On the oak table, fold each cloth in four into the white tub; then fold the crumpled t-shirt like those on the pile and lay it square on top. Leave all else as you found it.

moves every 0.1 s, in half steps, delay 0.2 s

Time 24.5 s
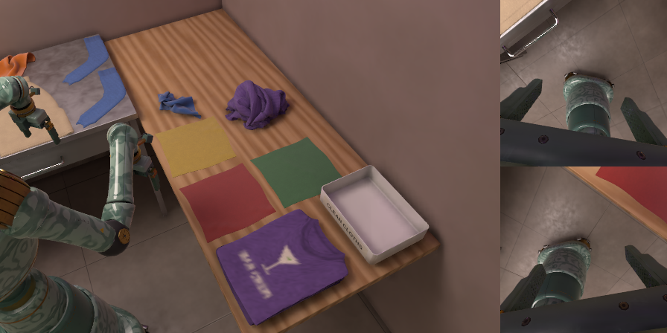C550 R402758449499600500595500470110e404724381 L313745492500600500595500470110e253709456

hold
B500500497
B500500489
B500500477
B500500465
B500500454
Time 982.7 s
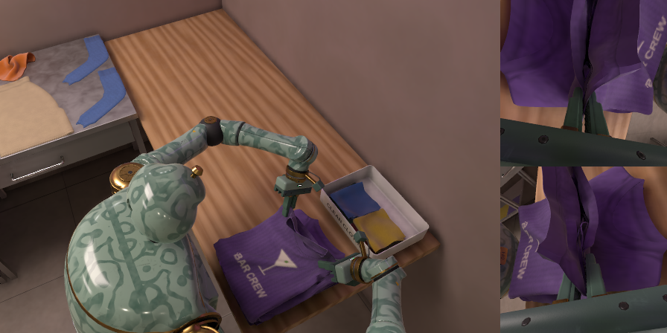C550 R543770384439565545578537551008e550703298 L521768425480587455418460459005e463721473

R511514505 L509512504498498506500
R511512505499500504500 L511512505497500505500
R509512504498502506500 L511512505497500505500
R509512504497500505500 L509512504
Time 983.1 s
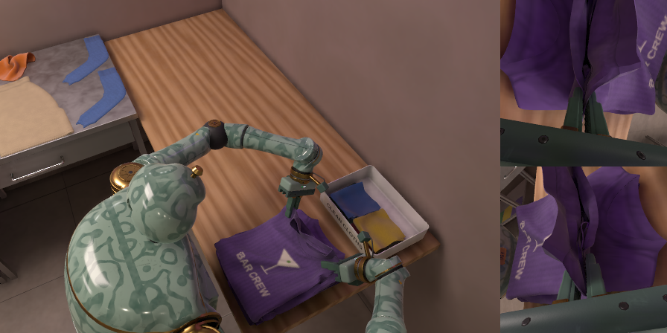C550 R545772385437564544576541550008e551706302 L523771426477586454420456459005e466722470

L506508502500500503500
R502502501
L498498499
hold
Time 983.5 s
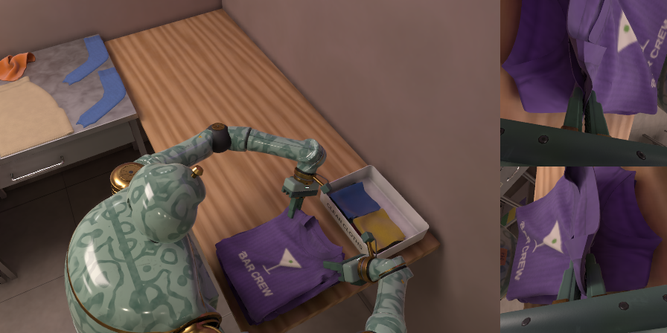C550 R547775386435563543575544549008e551708305 L525774427474584453421454460005e468723468

hold
hold
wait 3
R502504501498500503500 L500502503498500503500
R502508504498500506500 L504506505495500507500
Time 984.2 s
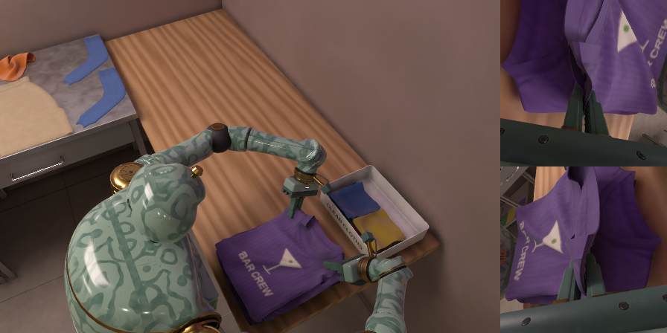C550 R547775386435563543575544549008e551709305 L525773427475584453421454460005e468723468

R504510505498500506500 L505510506495500507500
R504510505497500505500 L505508506497500505500
R502510504495500507500 L504508505498500506500
R503510507495500507500 L504508505497500508500
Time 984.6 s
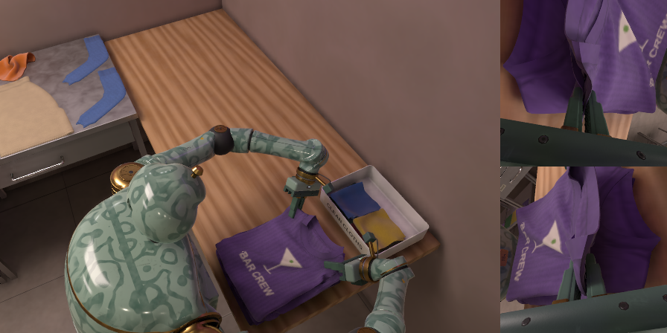C550 R548777387433561542573547549008e551710307 L526775428472582450423450461005e470724466

R504510505497502505500 L505510506497500508500
R504510505498500506500 L505508506495500507500
R503508502498500506500 L504508505497500505500
R502508504495502507500 L504508505498500506500
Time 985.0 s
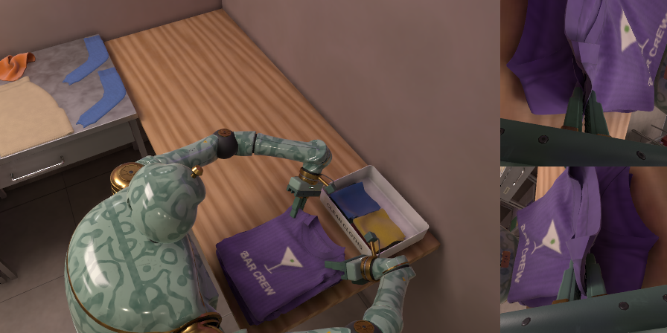C550 R548779388430559540571552547008e550713312 L527777429467579449425445463005e473725463

R500508503495502507500 L504506505498500506500
R502508501497502505500 L504506505497502505500
R502508501498502506500 L504508505495502507500
R503510502498502506500 L505508506497502508500e521512463
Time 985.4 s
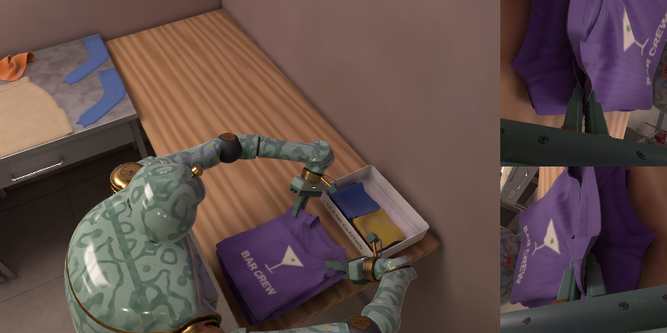C550 R549781389427557539569557545009e550716315 L528779430464577447427441464005e476725459

R503510502497500505500 L505506506498502506500e522514462
R500508503497500505500 L504506505498502506500e521510463
L500504503e514504476
R500504500 L500502500e504502491
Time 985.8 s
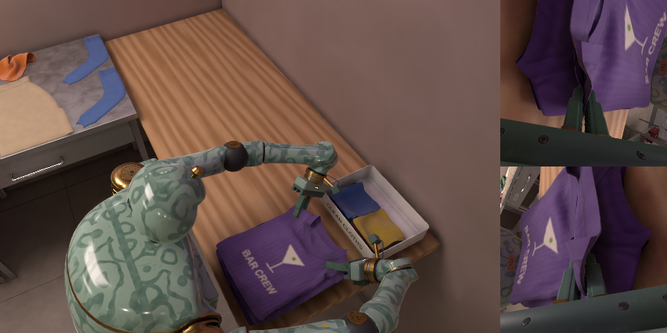C550 R550783389426554539567560544009e549719318 L529780431461574445429438466005e480727452

R500500500500500500495 Le501498498
R498502499500500500495
R500502500
hold
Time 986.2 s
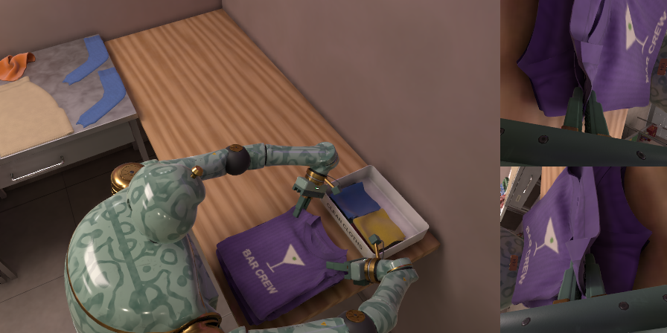C550 R549783389424553538566562543007e549720320 L530781432459573445430436467005e482728449

hold
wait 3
R498502499500500497503 L496498499499500502510
R497500498500500497513 L494498498499500502513
R495496497 L494498498500500500500
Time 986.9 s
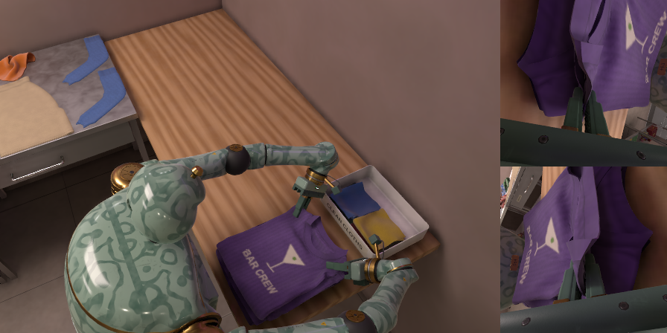C550 R549783389424553538565562543007e549720320 L530781432459573445430436467008e482728449

R495494497500500500508 L493496495501500498508
R496492495501500498500 L494494498
R499494494502500497508 L496494502500500497508
R500492493502500497500 L498494503501500496500
